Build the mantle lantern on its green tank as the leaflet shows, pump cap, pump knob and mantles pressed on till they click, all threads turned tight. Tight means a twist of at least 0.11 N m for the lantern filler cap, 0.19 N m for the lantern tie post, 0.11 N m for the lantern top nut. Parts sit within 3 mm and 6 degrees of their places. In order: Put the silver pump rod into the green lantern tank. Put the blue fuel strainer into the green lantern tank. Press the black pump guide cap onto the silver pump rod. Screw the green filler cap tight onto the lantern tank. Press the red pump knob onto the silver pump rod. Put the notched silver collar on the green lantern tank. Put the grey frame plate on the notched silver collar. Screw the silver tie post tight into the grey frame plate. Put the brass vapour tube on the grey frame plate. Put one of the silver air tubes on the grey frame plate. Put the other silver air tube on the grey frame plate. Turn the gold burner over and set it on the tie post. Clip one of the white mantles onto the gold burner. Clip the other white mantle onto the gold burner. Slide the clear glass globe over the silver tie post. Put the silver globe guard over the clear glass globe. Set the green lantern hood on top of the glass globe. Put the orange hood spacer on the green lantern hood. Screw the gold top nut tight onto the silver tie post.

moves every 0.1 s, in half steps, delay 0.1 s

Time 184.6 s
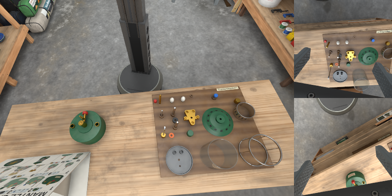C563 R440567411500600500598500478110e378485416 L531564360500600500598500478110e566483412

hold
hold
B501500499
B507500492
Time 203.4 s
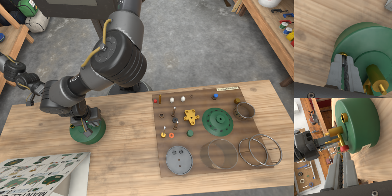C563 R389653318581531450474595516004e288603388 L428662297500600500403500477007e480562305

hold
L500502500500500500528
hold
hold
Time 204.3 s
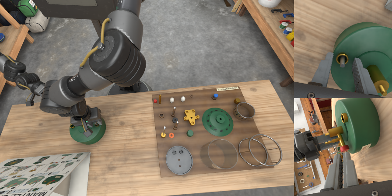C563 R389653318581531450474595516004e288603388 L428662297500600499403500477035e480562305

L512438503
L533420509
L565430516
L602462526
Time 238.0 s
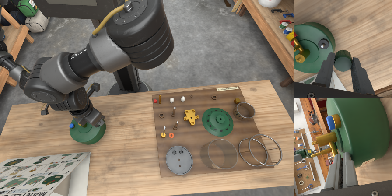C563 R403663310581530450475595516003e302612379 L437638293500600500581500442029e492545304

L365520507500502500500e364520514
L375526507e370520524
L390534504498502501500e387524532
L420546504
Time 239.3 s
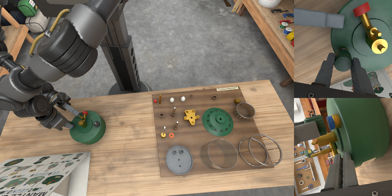C563 R403663310581530450475595516003e302612379 L397656295500600500580500440029e449560313

hold
L500504500
L502508499
L502510499
L502510499501500502500
L500508500
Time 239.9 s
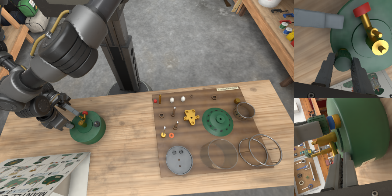C563 R403663310581530450475595516003e302612379 L398657296500600500580500440029e449561313

L500508500
L500510500
L500512500
L500512500
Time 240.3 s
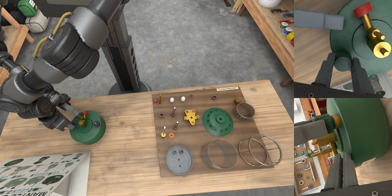C563 R403663310581530450475595516003e302612379 L398659296500600500580500440029e450562313

L500510500500508500500
L502508499500548500500
L500506500500592500500e486478502
L500506500500618500500
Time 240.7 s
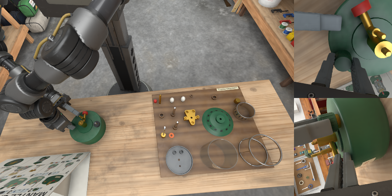C563 R403663310581530450474595516003e302612379 L398661296500600500572500431029e449563313

L500506500500624500500e490484502
L499506498500624500500e499498503
L499506498500624500500e496504502
L499506498500624500500e499504503
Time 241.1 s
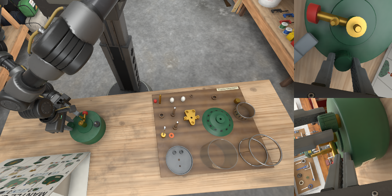C563 R403663310581530450475595516003e302612379 L398661296500600500498500400029e447559314

L499506498500624500500e501506502
L499506498500624500500e498504501
L499506498500624500500e498504501
L499506498500624500500e498504501
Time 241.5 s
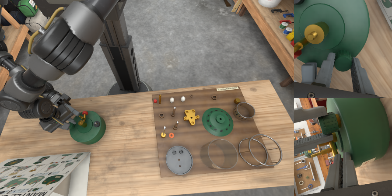C563 R403663310581530450474595516003e302612379 L398661296500600500423500436029e447559314

L499506498500624500500e498504501
L499506498500624500500e498502501
L499506498502624499500e497502503
L499506498502624499500e497502503
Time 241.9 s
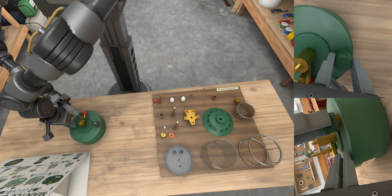C563 R403663310581530450474595516003e303612379 L398661296500600499401500517029e447559314

L500506500500622500500e500502500
L500506500501624502500e504504498
L500506500501624502500e501504497
L500506500500624500500e500504500
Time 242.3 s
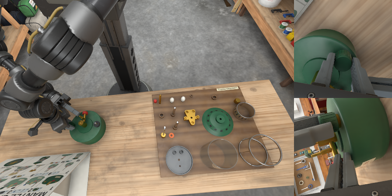C563 R403663310581530450474595516003e303612379 L398661296500600500449500586029e447559314

L500506500500624500500e500502500
L500506500502624499500e501506502
L500506500502622499500e499504503
L500506500501624502500
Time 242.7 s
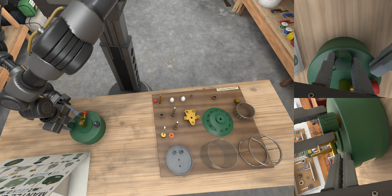C563 R403663310581530450474595516003e302612379 L398661296500600499531501595029e447559314

L500506500501624502500
L500506500502624499500
L500504500500616500500
L500504500500576500500
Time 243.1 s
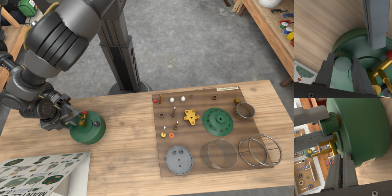C563 R403663310581530450474595516003e303612379 L398661296500600500592501538029e445555314

L500504500500534500500
hold
hold
L500504500502500499510
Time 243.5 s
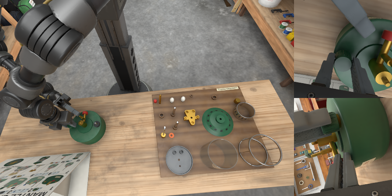C563 R403663310581530450475595516003e303612379 L398661296499600500600501505029e443552315

L500504500500500500509
hold
hold
L502500499500492500500
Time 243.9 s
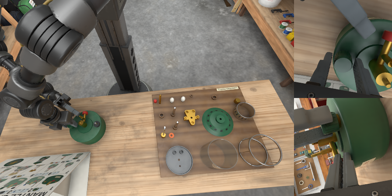C563 R403663310581530450475595516003e303612379 L398662296499600500600501505038e443553315

L500500500502452499500
L500500500502408499500
L500502500500386500500
L502502499499382498500
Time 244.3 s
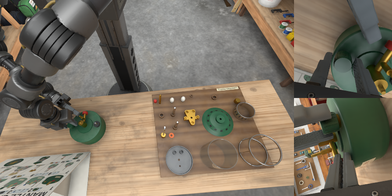C563 R403663310581530450475595516003e303612379 L397662296500600500593500536038e445555314

L502502499499378498500
L499500498500380500500
L499500498500382500500
L500500500500380500500
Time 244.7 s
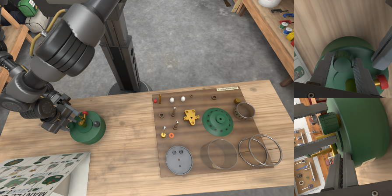C563 R403663310581530450475595516003e302612379 L397662296500600500535500594038e448561314

L500502500500380500500
L500502500499380498500
L500502500499380498500
L499500498500380500500
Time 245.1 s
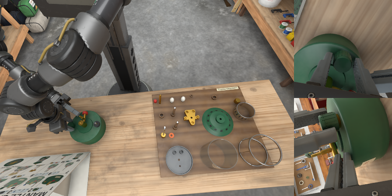C563 R403663310581530450474595516003e302612379 L397662296500600500453500589038e450568314

L501500497500380500500
L502500499500382500500e503514501
L500500500499380498500e496500502
L500500500499380498500e494496501
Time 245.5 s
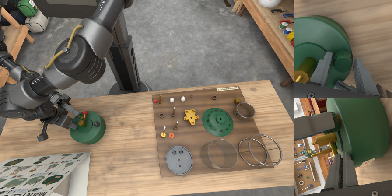C563 R403663310581530450475595516003e302612379 L397662296500600500403500524038e451572315

L499500498500380500500e500498500
L501502497500380500500e500500500
L502502499500378500500e500500500
L500500500500380500500e500500500
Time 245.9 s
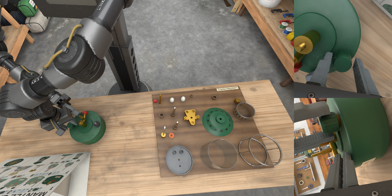C563 R403663310581530450475595516003e302612379 L397662295500600500418500443038e450572315

L500500500500380500500e502502499
L502500499500388500500e504500498
L502500499500426500500
hold
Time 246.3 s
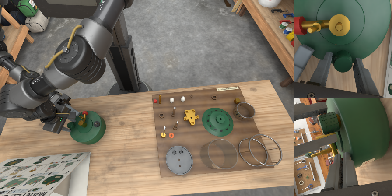C563 R403663310581530450475595516003e302612379 L397662296500600500486500401038e451572314

hold
hold
L500500500500500500462
hold
hold
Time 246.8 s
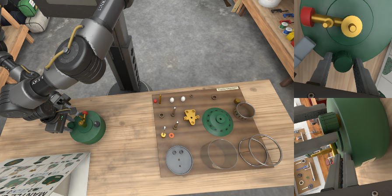C563 R403663310581530450475595516003e302612379 L398662296500600500500500400038e451572314

hold
hold
hold
L502502499500526500500
L499502498500570500500
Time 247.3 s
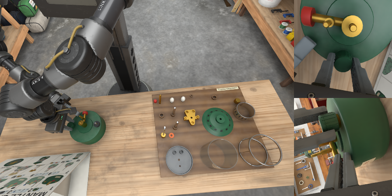C563 R403663310581530450475595516003e302612379 L397662296500600500498500400029e451572314

L499502498500604500500
L499502498500618500500e488468497
L499502498500620500500
L499502498500622500500
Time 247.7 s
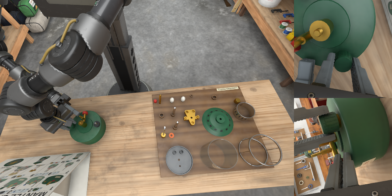C563 R403663310581530450474595516003e302612379 L398662296500600500433500426029e450568314

L499502498500620500500
L499502498500620500500
L499502498500620500500
L499502498500622500500e490478502
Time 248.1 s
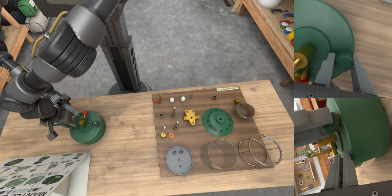C563 R403663310581530450474595516003e302612379 L398662296500600500400500500029e448562314

L499502498500620500500e496490502
L499502498500620500500e500502500
L499502498500620500500e497506499
L497502499500620500500e498504501
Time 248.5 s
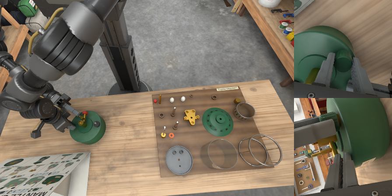C563 R403663310581530450474595516003e302612379 L398662296500600500434500575029e447559314

L498502501500622500500e500500500
L498502501500620500500e500498500
L500502500502622499500e501502502
L500502500502622499500e501504502
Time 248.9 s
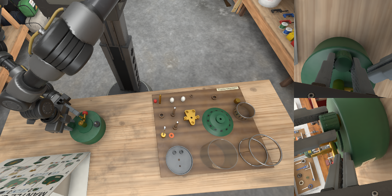C563 R403663310581530450474595516003e302612379 L398662296500600499513501599029e447559314

L500502500500620500500e500500500
L500502500501620502500
L500502500502620499500
L500502500500620500500e486478504
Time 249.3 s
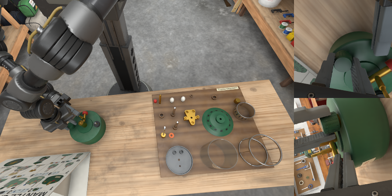C563 R403663310581530450474595516003e302612379 L398662296500600500583501556029e447558314

L500502500500596500500
L500502500502548499500
hold
L500500500500502500500
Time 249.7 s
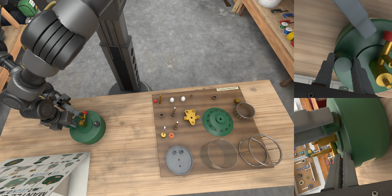C563 R403663310581530450475595516003e302612379 L398662296500600500600500506029e444555315

hold
hold
L500500500500498500510
L500500500500500500509
hold
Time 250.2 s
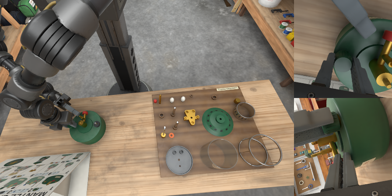C563 R403663310581530450475595516003e302612379 L398662296500600500600500505034e444555315

hold
L502500499500492500500
L502502499500452500500
L500502500500408500500
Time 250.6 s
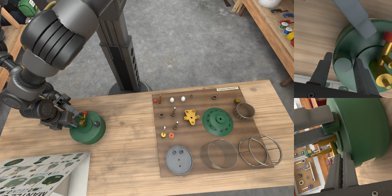C563 R403663310581530450475595516003e302612379 L398662296500600500599500510038e444555315

L499500498500386500500
L500500500500380500500
L500500500500380500500
L502502499500378500500
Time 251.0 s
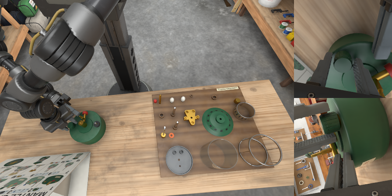C563 R403663310581530450475595516003e302612379 L397662296500600500563500578038e447560314

L499502498500380500500
L500502500500380500500
L500500500500382500500
L502500499500380500500
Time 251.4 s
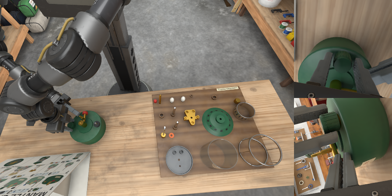C563 R403663310581530450475595516003e302612379 L397662296500600500484500599038e449566314

L499500498499378498500
L499502498501380497500
L500502500500382500500e501510502
L502500499500380500500e504500498
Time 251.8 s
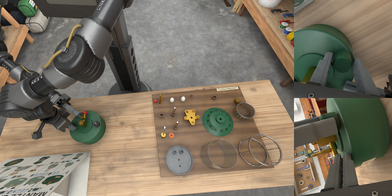C563 R403663310581530450475595516003e302612379 L397662296500600500415500553038e450572315

L502500499500380500500e499498498
L499500498500378500500
L500500500500378500500e497502499
L502502499500380500500e497496497
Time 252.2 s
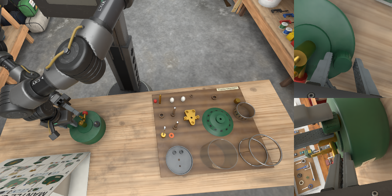C563 R403663310581530450475595516003e302612379 L397662296500600500404500472038e450573315

L502500499500380500500e499496498
L500500500500378500500e497500499
L502500499500380500500e499500498
L502500499500388500500
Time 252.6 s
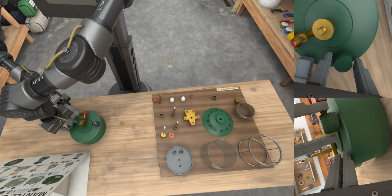C563 R403663310581530450475595516003e303612379 L397662296500600500458500409038e451572315

L502500499500426500500
hold
L499500498502494499500
L499500498
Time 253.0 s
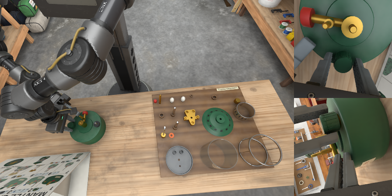C563 R403663310581530450475595516003e302612379 L398662296500600500500500400038e451574315

hold
hold
L502500499500500500462
hold
L500500500
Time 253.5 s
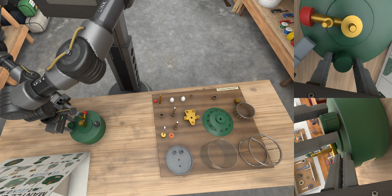C563 R403663310581530450475595516003e302612379 L398662295500600501500501400038e451574315

hold
hold
hold
L499500498500526500500
L499500498500570500500e497476497
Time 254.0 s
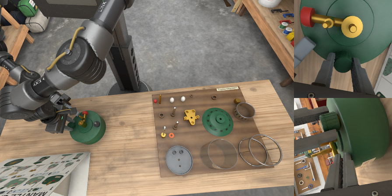C563 R403663310581530450475595516003e302612379 L398662296500600501499501400029e451574315

L499500498498606501500
L499500498500618500500
L499500498500620500500
L497500499501620502500
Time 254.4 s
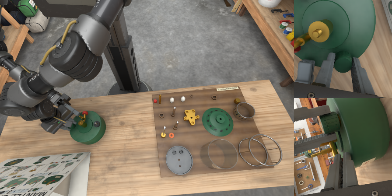C563 R403663310581530450475595516003e302612379 L398662296501600500433501426029e449569314

L497500499501620502500
L498500501501622502500
L498500501501620502500
L498500501501620502500
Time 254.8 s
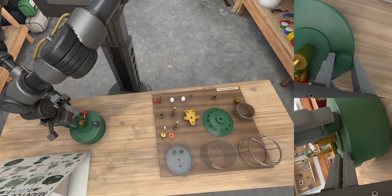C563 R403663310581530450474595516003e302612379 L398662296501600500400501501029e448564314

L498500501501620502500e496484500
L498500501501620502500e499498498
L498500501501622502500e504500498
L500500500501622502500e501496497
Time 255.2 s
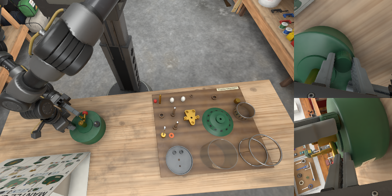C563 R403663310581530450475595516003e302612379 L398662296501600499434501575029e446560314

L500500500503620501500e500496500
L500500500503618501500e502500499
L500500500503620501500e504506498
L500500500503620501500e502502499
